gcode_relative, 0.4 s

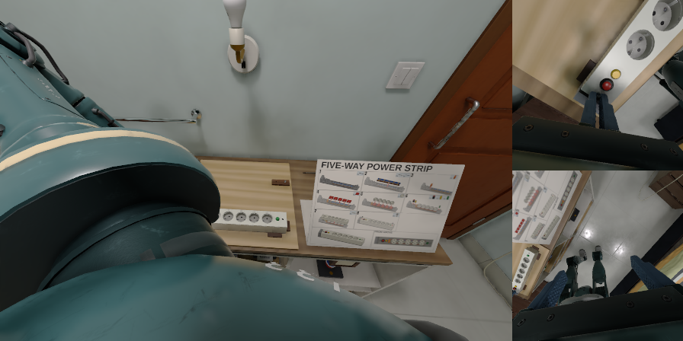R 367 -196 437, 0 0 -100, 0 -100 0, 110. L 125 464 75, 0 0 -100, -38 -93 0, 7. Base. Head 47 45. Camera 85 60 601, 48 52 -70, 73 -68 0

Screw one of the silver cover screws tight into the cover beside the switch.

T2 G91 G1 X0.4 Y1.7 Z0.0 A0.0 B0.0 C-13.5 S0.0
